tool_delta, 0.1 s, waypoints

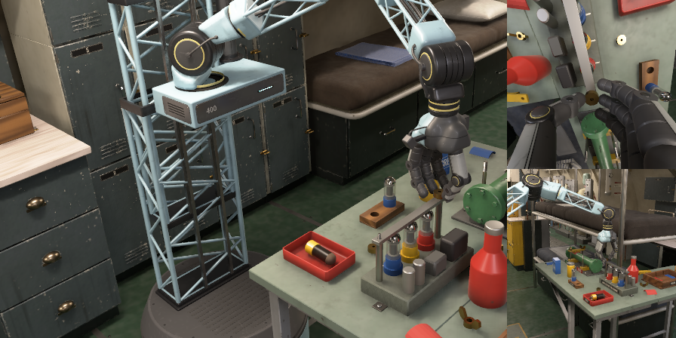R 342 659 1143, 1 100 0, -45 1 90, 22, tips 0 -23 175, 30 18 177, 0 22 178, -30 18 177. Camera 826, -4 45 89, 100 9 0

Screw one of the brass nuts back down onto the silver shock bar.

R501502500500500499486t500507498i500500500m500496498r500502500
